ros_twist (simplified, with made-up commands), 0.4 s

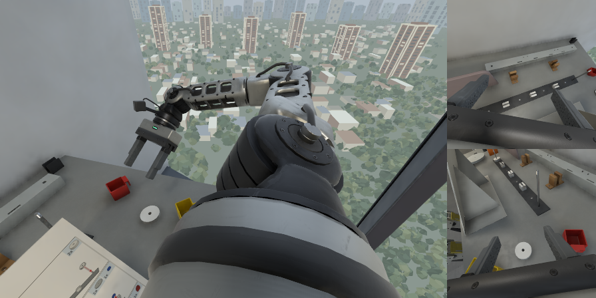R 362 -373 911, 25 77 -59, 95 -31 -1, 76. L 472 249 1126, 62 -36 -70, -50 -87 0, 110. Base. Head -75 38. Camera 62 -83 1251, 20 -76 -62, -97 -26 0

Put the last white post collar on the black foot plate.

right_twist: {linear: {x: -0.013, y: -0.024, z: -0.178}, angular: {x: 0.03, y: 0.00, z: 0.57}}
right_gripper: {position: 0.076}
left_twist: {linear: {x: 0.000, y: 0.000, z: 0.000}, angular: {x: 0.00, y: 0.00, z: 0.00}}
left_gripper: {position: 0.110}
cmd_vel: {linear: {x: 0.000, y: 0.000}, angular: {z: 0.000}}
head: {pan: 0.00, tilt: 0.00}
